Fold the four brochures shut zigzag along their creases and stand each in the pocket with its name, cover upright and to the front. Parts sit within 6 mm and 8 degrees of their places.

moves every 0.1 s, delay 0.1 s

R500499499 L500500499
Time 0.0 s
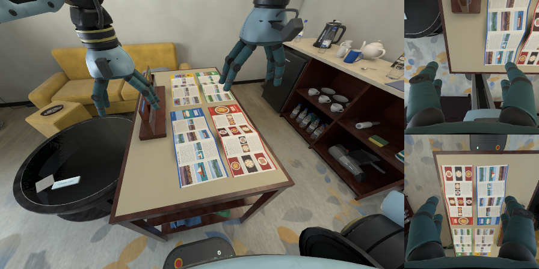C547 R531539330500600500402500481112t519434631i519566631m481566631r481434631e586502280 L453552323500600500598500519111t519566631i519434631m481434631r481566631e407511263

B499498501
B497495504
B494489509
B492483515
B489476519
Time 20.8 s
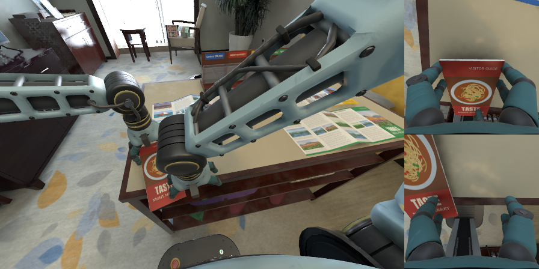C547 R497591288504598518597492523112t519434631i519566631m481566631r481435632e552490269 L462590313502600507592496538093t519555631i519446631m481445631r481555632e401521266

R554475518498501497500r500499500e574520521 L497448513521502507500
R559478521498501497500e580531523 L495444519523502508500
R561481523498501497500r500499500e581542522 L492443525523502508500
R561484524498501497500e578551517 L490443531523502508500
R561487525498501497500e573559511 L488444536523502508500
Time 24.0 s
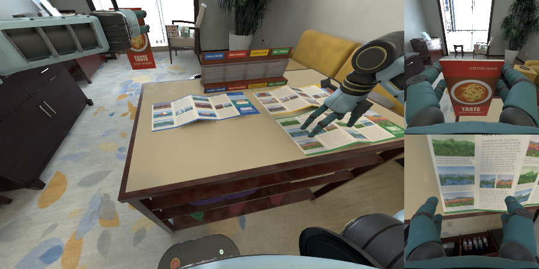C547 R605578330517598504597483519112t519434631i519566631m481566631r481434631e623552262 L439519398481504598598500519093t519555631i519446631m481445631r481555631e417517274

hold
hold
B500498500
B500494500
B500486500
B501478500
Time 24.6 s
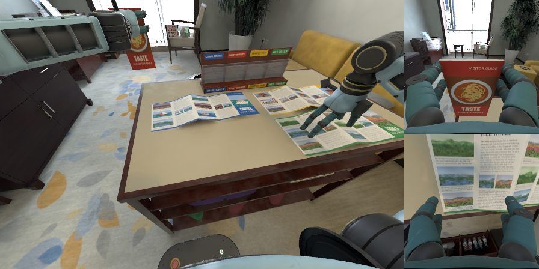C547 R605578330517598504597482519112t519434631i519566631m481566631r481434631e623551262 L438519398481504598598500519093t519555631i519446631m481445631r481555631e417517274

B501470500
B501463500
L501499499 B501456499
B502450499
B502445500
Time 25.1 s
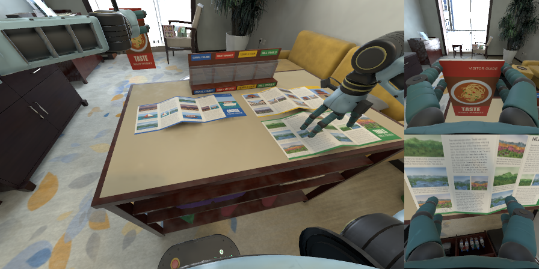C547 R605578330517598504597482519112t519434631i519566631m481566631r481434631e621551262 L439519398481504598598500519093t519555631i519446631m481445631r481555631e414517274

B502441500
B502438500
B502435499
B502433500
B502431499
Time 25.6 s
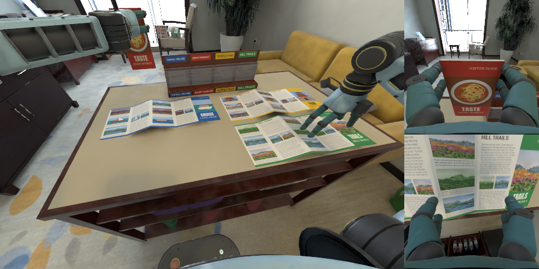C547 R605578330517598504597483519112t519434631i519566631m481566631r481434631e620551261 L438519398481504598598500519093t519555631i519446631m481445631r481555631e413517273

B502431500
B502432499
B502434500
B502437499
B501441500
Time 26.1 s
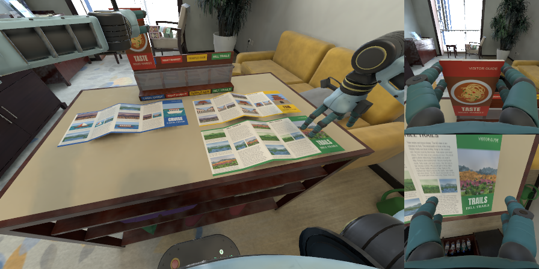C547 R605578330517599504597483519112t519434631i519566631m481566631r481434631e620551261 L438519398481504598598500519093t519555631i519446631m481445631r481555631e413517273

B501445500
B501449500
B502455499
B501462499
B501469500
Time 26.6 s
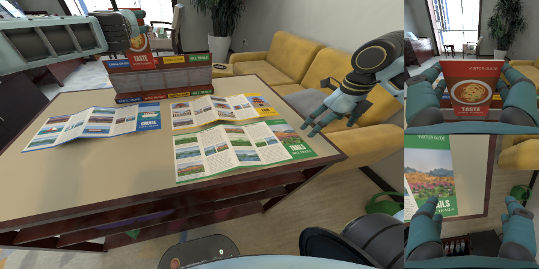C547 R605578330517599504597483519112t519434631i519566631m481566631r481434631e620551262 L438519398481504598598500519093t519555631i519446631m481445631r481555631e414517273

B501476500
B501484500
B500492500
hold
hold
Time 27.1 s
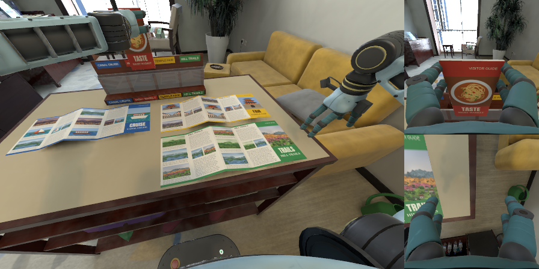C548 R605578330517599504597483519112t519434631i519566631m481566631r481434631e622551262 L438519398481504598598500519093t519555631i519446631m481445631r481555631e415517274

hold
hold
L499499499
L491499499
L482500501501500500500
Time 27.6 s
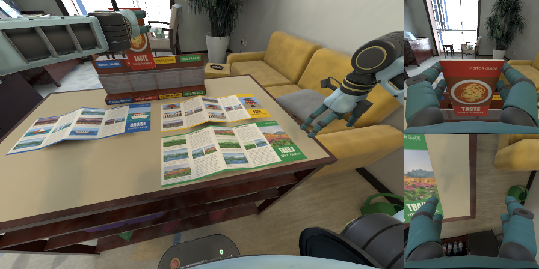C548 R605578330517599504597483519112t519434631i519566631m481566631r481434631e623551262 L438519398481504598598500519093t519555631i519446631m481445631r481555631e416517274

L476501509
L474502518502499500500
L479505525
L485510526
L491519521
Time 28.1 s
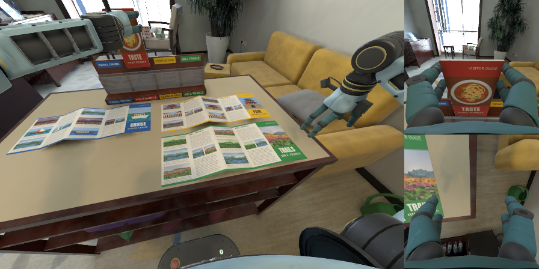C547 R605578330517598504597483519112t519434631i519566631m481566631r481434631e623551262 L430520404480502598598500520093t519555631i519446631m481445631r481555631e417521276

L495528514499500500500
L497539509498500500500
L497546506496500499500
L498550505496500499500
L498549505496500499500
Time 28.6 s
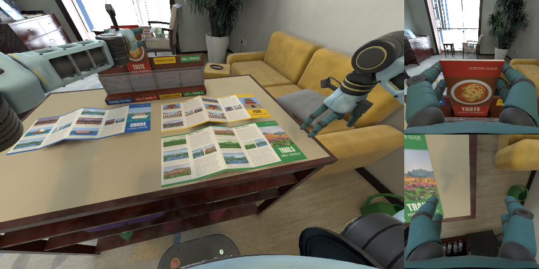C547 R605578330517598504597483519112t519434631i519566631m481566631r481434631e623551262 L428534410480505598598500520093t519555631i519446631m481445631r481555631e420529282

L498543503497500499500e504517508
L498533502e504513505
L499520500e503508503
L499509499499500500500e502506502
L499503498
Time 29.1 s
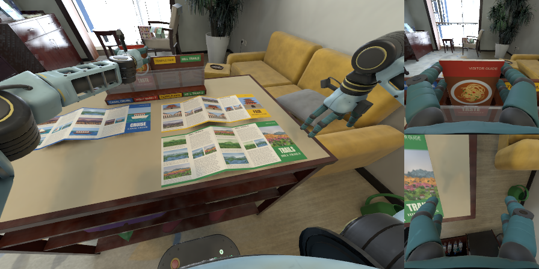C548 R605578330517598504597483519112t519434631i519566631m481566631r481434631e623552262 L427549412480508598598500520093t519555631i519446631m481445631r481555631e420535284

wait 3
Lt500493501i500511502m500512502r500489502
Lt500501500i500501500m500500499r500501500
Lt500502500i500498500m500498500r500502500
Lt500504500i500496500m500496500r500504500
Lt500506500i500494500m500494500r500506500
Li500494500
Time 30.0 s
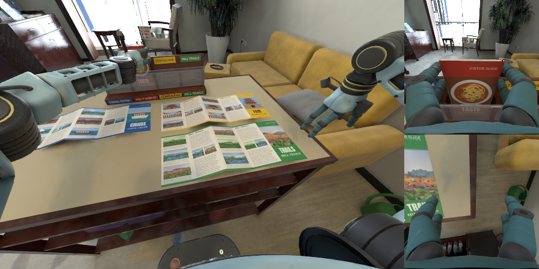C548 R605578330517598504597483519112t519434631i519566631m481566631r481434631e623551262 L427549412480509598598500520098t519558631i519443631m481443631r481557631e420536284

Lt500503500i500497500m500497500r500503500
hold
L501499492
L503498481
L506497470497500499500
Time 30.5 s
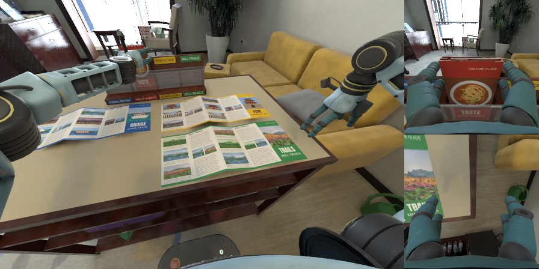C548 R605578330517598504597483519112t519434631i519566631m481566631r481434631e623551262 L428549412480509598598500520108t519563631i519438631m481438631r481562631e420535284

L508497462491501497500
L512498456485501495500e480466476
L517500451480502494500
L522501446478502494500
L525503442478502493500
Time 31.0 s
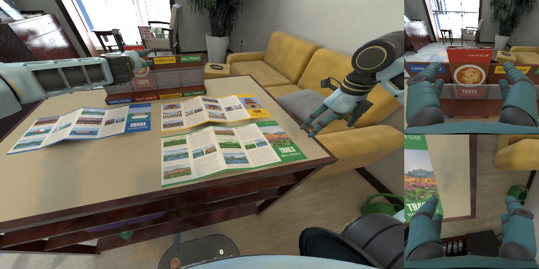C547 R605578330517598504597483519112t519434631i519566631m481566631r481434631e623551262 L432549397482522596598498519108t519563631i519438631m481438631r481562631e410525275

L528504441478502493500
L530505440479502494500
L532506441480502494500e496480480
L533507441480502495500
L533508442481502494500
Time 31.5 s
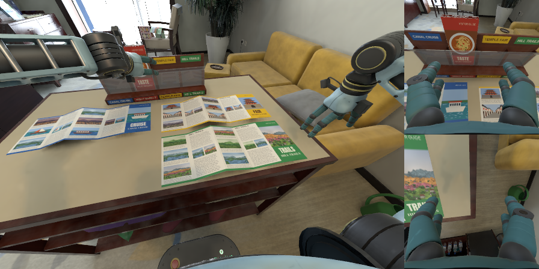C547 R605578330517598503597483519112t519434631i519566631m481566631r481434631e623551262 L443551374487549586598495517108t519563631i519438631m481438631r481562631e405515265

L534508442481502495500
L534510443481501494500
L534510443481501495500
L535511444481502494500e505492495
L535512444481502494500
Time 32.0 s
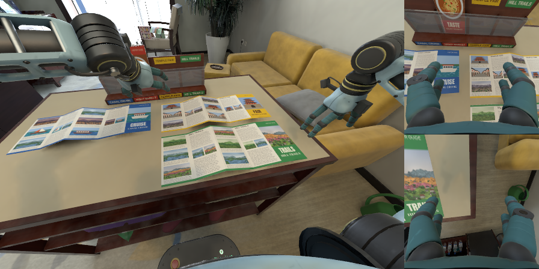C547 R605578330517598504597483519112t519434631i519566631m481566631r481434631e623551262 L457555350493570571598492517108t519563631i519438631m481438631r481562631e404510260

L535514445480502494500
L535515445479502494500
L534518447478502494500
L534520448478502494500
L532522452478502493500e509503511
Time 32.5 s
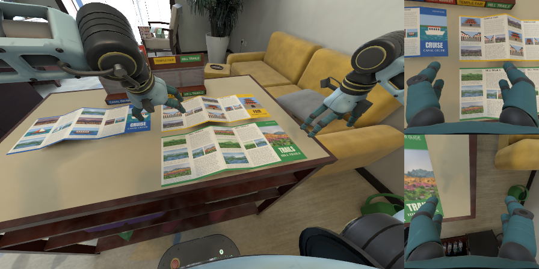C547 R605578330517598504597483519112t519434631i519566631m481566631r481434631e623551262 L471561328501587550598489517108t519563631i519438631m481438631r481562631e406508259

L529523456477502493500
L525525463477502493500
L520526471477502493500
R499499499 L514525480479502493500
L508522487482502494500
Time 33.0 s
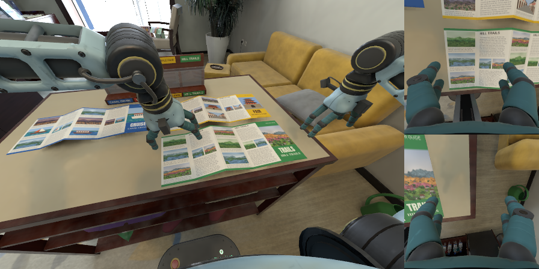C547 R605578330517598504597483519112t519434631i519566631m481566631r481434631e623551262 L483571311510597521597486518108t519563631i519438631m481438631r481562631e409510265

L503516493488501496500
L501509496493501497500
L500504498
L500501499499500499500
hold
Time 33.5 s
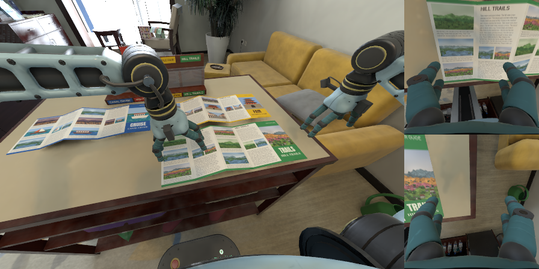C547 R605578330517598504597483519112t519434631i519566631m481566631r481434631e623551262 L486578307516599504597484519108t519563631i519438631m481438631r481562631e409516269

hold
R501521502 L500522499t500504500i500496500m500496500r500504500
R503541504 L501541499e504510510
R503547503 L501547499499500501500
R502536501 L500536499
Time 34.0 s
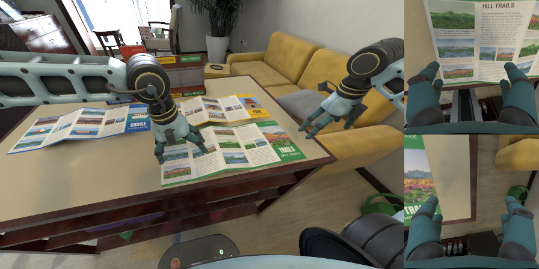C547 R605583331517598503597483519112t519434631i519566631m481566631r481434631e623553262 L486583307516599503597484519111t519566631i519435631m481435631r481565631e410517271

R500520499 L499520498500500500500
hold
hold
hold
hold
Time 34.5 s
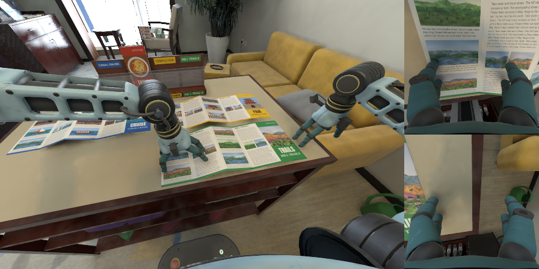C547 R606593331517599504597483519112t519434631i519566631m481566631r481434631e624555260 L486593307515599503597484519111t519567631i519434631m481434631r481566631e411520273

R489500497500500501500 Lm500500501
R477501494
R460501491499500502500
R448501489499500502500 L499499499501500499500
R440501487499500503500t500499500r500499499 L497496499502500493500
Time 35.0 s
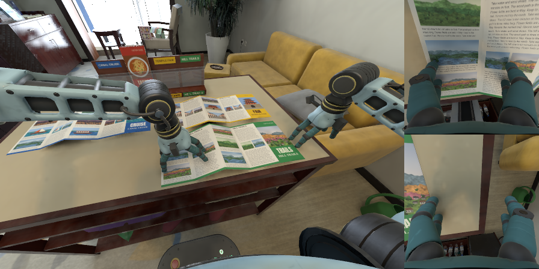C547 R600593330515599503597484519112t519434631i519566631m481566631r481435631e623555261 L486593307515599503597485519111t519567631i519434631m481434631r481566631e411520273

R437501486 L495493499503500487500
R435501485500500502500 L493491498504500481500
R434501486 L492490497504500480500m500501500
R434500486r500499500 L491490497504500479500
R435500486 L491490498504500479500
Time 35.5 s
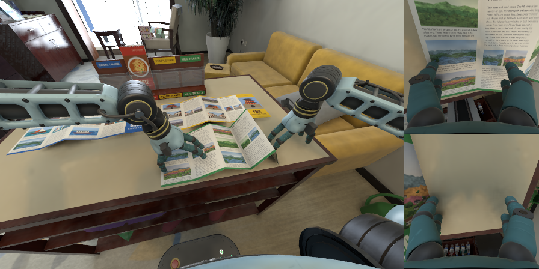C547 R575593325513599503597487519112t519434631i519566631m481566631r481434631e621547269 L485590307531595506593468518111t519567631i519434631m481434632r481566631e401523268

R435500485 L491491498504500478500m500500499
R435500486t500500499e468467537 L490492498504500478500
R434500486e462467538 L490492497505500478500
R434500486e457469537 L489493497504500479500
R435500486e452474536 L489494497504500478500
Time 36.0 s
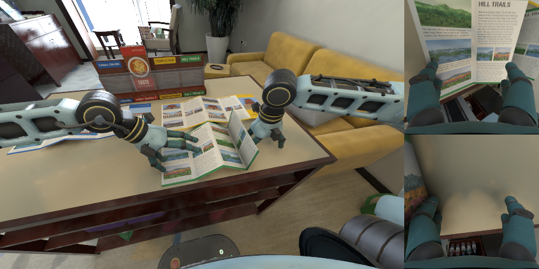C547 R549594320513599503597487519112t519434631i519566631m481566631r481434631e610534284 L482586306557581511580442516111t519567631i519434631m481434631r481566631e387533258

R435500486e449475533 L489494497504500478500
R435500486e444475529 L489495497504500478500
R437499486500500502500e445479524 L489496497504500479500
R447492485499500508500t500499501e465488513 L490497497504500481500m500499501
R460485484497500514500e491496503 L492498498503500484500
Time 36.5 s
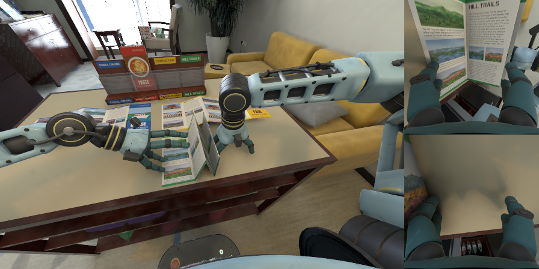C547 R523594315513599502597487519112t519434630i519566631m481566631r481434631e589523297 L478582305578561515560421512111t519567631i519435631m481435631r481566631e378545246

R472479485496500519500t500500501r500501500 Li500498499
R479478486496500521500t500501500 L499499499
R479481484497503518500 L499494499i500497499m500497499
R476486481498506514500 L495487499500500500500m500497498
R472492478499508507500e485480496 L484477499499500506500
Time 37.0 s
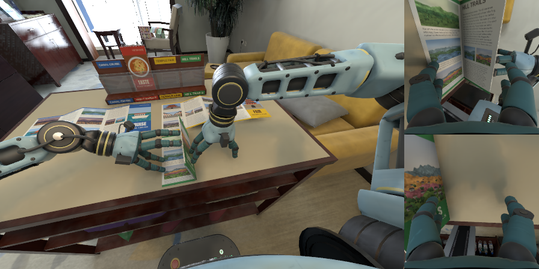C547 R509587308490600498598510519112t519434631i519566631m481566631r481434631e589523297 L475581305585549517548413510111t519567631i519435631m481435632r481566631e376549240

R472499476499510500500e464450484 L475473498497499512500i500501500m500500499
R480512481500510491500e445436475 L473480498495498518500
R490523489501510485500e434439471 L478491498494497521500
R498525496502508483500e439460479 L483502499493496523500
R502519500502504485500e451478488 L487506501493495523500
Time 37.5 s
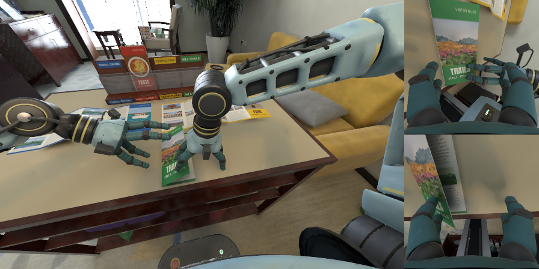C547 R499588300493600499600508506112t519434631i519566631m481566631r481434631e574506291 L467574305576563516562422514111t519567631i519434631m481434631r481566631e376545238

R501510496501500490500e469491494 L490508501493495523500
R499504490501496494500e483496497 L492509501493495523500
R494501477501491498500e488497496 L494511501493494523500
R490500466500486500500e489496496 L497512501493494523500
R488500460500484500500 L499514502493494523500
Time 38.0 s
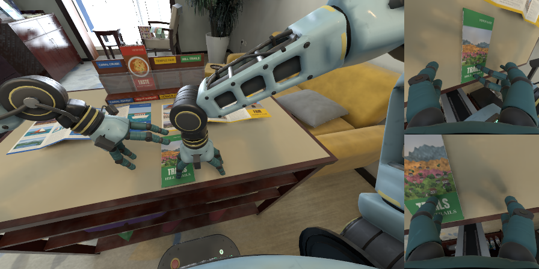C547 R499593298507600501600493506112t519434631i519566631m481566631r481434631e561500287 L462578305551585512581448526111t519567631i519434631m481434631r481566631e379537245

R488500462500485500500 L502515503493495523500
R492500473500489500500 L505516504493495523500e528476533
L508518504493495523500e533477535
L510518504494495522500e536479534
L510517504494496520500e536484532
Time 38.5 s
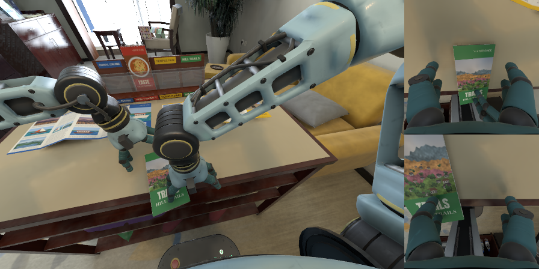C547 R495593285507600503597492524112t519434631i519566631m481566631r481434631e556498285 L462585306520598505591479537111t519567631i519434631m481434631r481566631e390528258

Rr500500501 L507513502496497515500
R500500499 L504508501
L502503499499499504500
L501501499
L501500499
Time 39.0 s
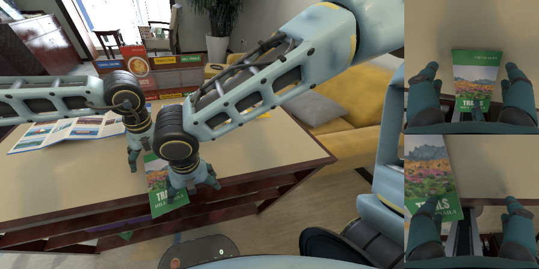C547 R494593285507600502597493525112t519434631i519566631m481566631r481434632e556498285 L464590307500600500591500541111t519567631i519434631m481434631r481566631e400523267

hold
hold
Rr500500499
hold
L501499500
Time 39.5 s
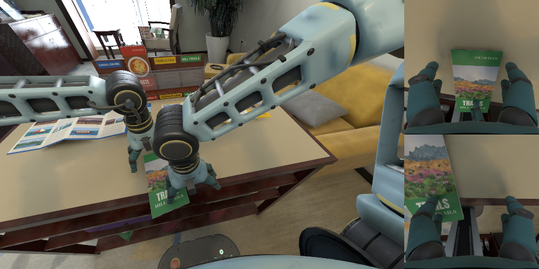C547 R494593285507600502597493525112t519434631i519566631m481566631r481434632e556498285 L464590307500600500591500541111t519567631i519434631m481434631r481566631e400523267

R501501500
hold
L501500499
R501500499 L501500499
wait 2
R501500497505500501500r500500501e493488481 L504502502501501499500
R501500496511500502500t500501501e486476461 L506505504502502499500
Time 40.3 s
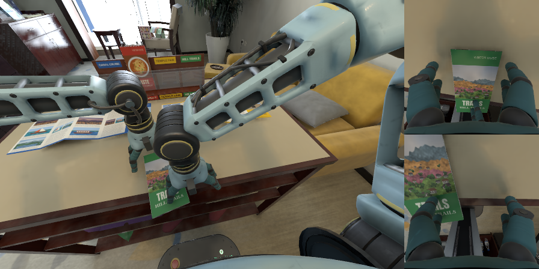C547 R494593285506600502597493525112t519434631i519566631m481566631r481434631e556498285 L464590307500600500591500541111t519567631i519434631m481434631r481566631e400523267

R501500495514500503500r500501501e482471448 L506507504502503498500
R501501496513500502500e482476450 L503507502503503498500
R501501498509500501500e487486465 L501505501
L500503501
Rt499501500
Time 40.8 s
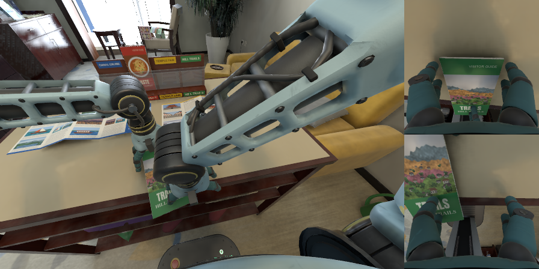C547 R495593284503598518597492524112t519434632i519566631m481566631r481434631e550489269 L466592309502600502593497538111t519567631i519434631m481434631r481566631e400525268

hold
Rt500501499
Rr500501500
hold
hold
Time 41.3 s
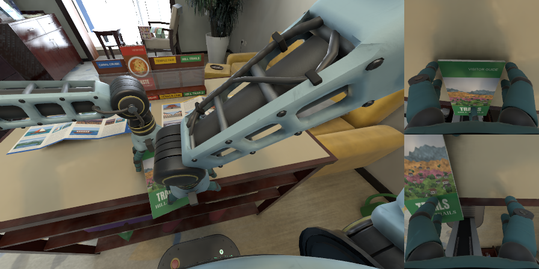C547 R495593284503598518597492524112t518434631i519566631m481566631r481434631e550489267 L466593309503600503593497538111t519567631i519434631m481434631r481566631e400525268

Lt500488500i500512500m500513500r500488500
Rt500500501 L500500500
Lt500489500i500512500m500512500
Lt500489500i500511500m500511500r500490499
Lt500497501i500504501m500505501r500498501
Lt500493501i500512502m500513502r500489502
Lt500488502i500521503m500522503r500481503
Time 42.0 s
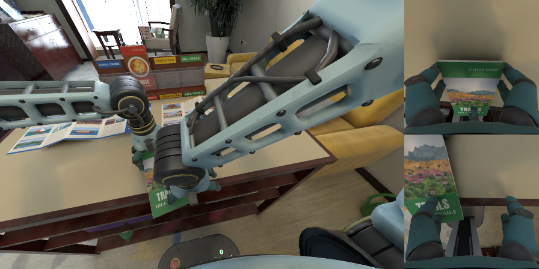C547 R495593284503598518597492524112t518434631i519566631m481566631r481434631e550489267 L465593309503600503593497538095t519555631i519444631m481444630r481556631e400525268

Lt500485502i500523502m500524502r500478502
Li500521502m500523502r500479502
Rt501501500
L500499500
L500499501
Rt500501501
hold
R506496502 L500494501502500501500
R515487508499501499500e523501509 L500483501507501502500
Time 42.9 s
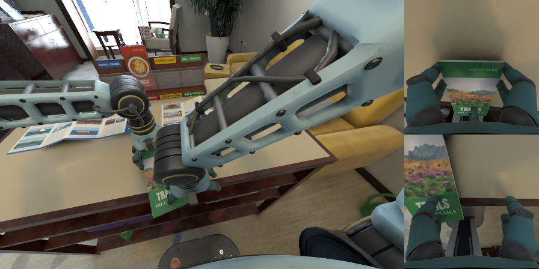C547 R495593284503598518597492524112t519434631i519566631m481566631r481434631e550489267 L465593310502600503593497538092t519555631i519446631m481445631r481555632e400525268

R527479519498501498500e541505517 L500469504512501504500
R536474530498501498500e555512526 L500457508518502506500
R541475539498501498500t500499499e561520529 L500448514521502507500
R543479545498501497500e560526528 L498444521523502508500
R543482549498501497500e557533528 L497443528523502508500
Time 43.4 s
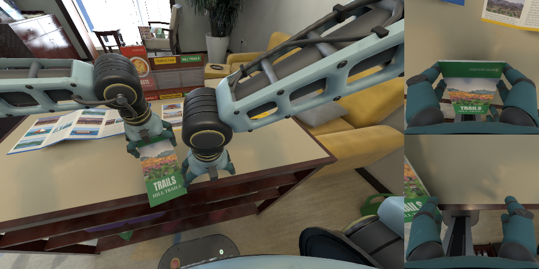C547 R506585294505599515597492523112t519434631i519566631m481566631r481434631e566492274 L465578314496597523594495535092t519555631i519446631m481446631r481555632e400518264

R543485550499501497500e553537526 L495443535523502508500
R543487552499501497500e548539523 L494444540523502507500
R543489552e540537517 L494446544523502507500
R543490552499501497500e532531511 L493449546523502507500
R542491552e526530510 L492451549523502508500
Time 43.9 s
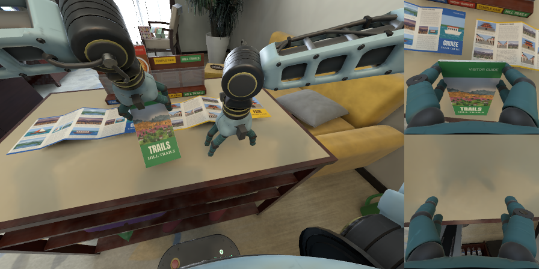C547 R523579315508599512597490522112t519434631i519566631m481566631r481434631e588506283 L462555330488584553595494531092t519555631i519446631m481446631r481555632e404510260

R542492553499501498500e520527509 L491454552522502508500
R541493553500501498500e517528510 L490457554522502507500
R542494553499501498500e511523509 L490460556522502507500
R542494553500501497500 L490462557523502507500
R542495553500501497500 L489464559523502507500
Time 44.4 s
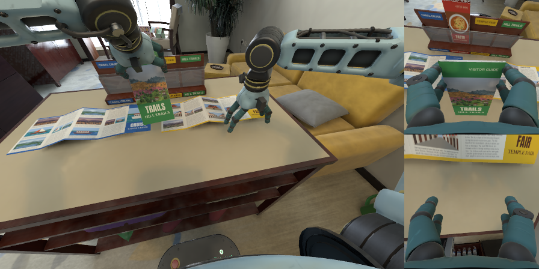C547 R540576336510599510597489521112t519434631i519566631m481566631r481434631e598518287 L458536353482563576596495526092t519555631i519446631m481446631r481555632e409507261

R541495553500501497500e497515513 L489467561524502507500
R541496553499501498500 L488471562524502507500
R542497553499501498500 L488475563524502508500
R543499552499501498500 L488480563524502508500
R543500551 L488485561525503508500e522518525
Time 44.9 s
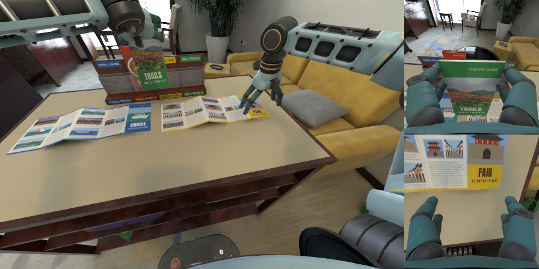C548 R558575358512599507597487520112t519434631i519566631m481566631r481434631e596524291 L454523379479534592597497523092t519555631i519446631m481446631r481555632e416510268

R543501550500500497500 L489491555523503507500e521521525
R544503549499501497500 L490495545520502507500
R542505544499501497500 L493499531515502505500
R537507534499501497500
R527506522500500497500
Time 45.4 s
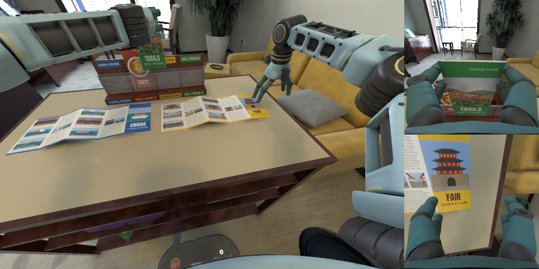C548 R576577378515599503597485519112t519434631i519566631m481566631r481434631e586528300 L450519399480506598598500520092t519555631i519446631m481446631r481555632e424517277

R516503510
hold
R501499500501500499500
hold
hold
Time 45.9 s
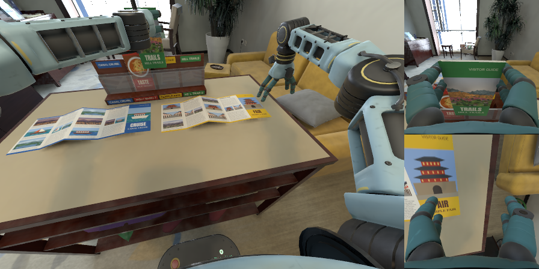C548 R582578382517599503597483519112t519434631i519566631m481566631r481434631e581532304 L450519399481503598598500519092t519555631i519446631m481446631r481555632e424519278

L499500499
hold
R499498498
R498498497
hold
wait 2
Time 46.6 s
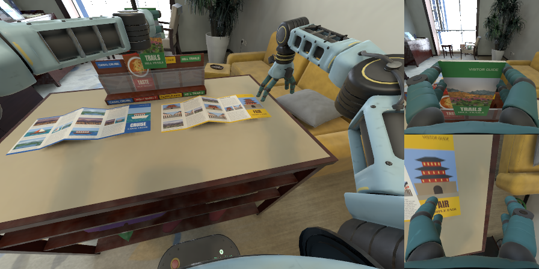C548 R581578382517598503597483519112t519434631i519566631m481566631r481434631e581532304 L450519400481504598598500519092t519555631i519446631m481446631r481555632e424519278

hold
B500493500
B500480500
B501465501
B501454501
B502446500
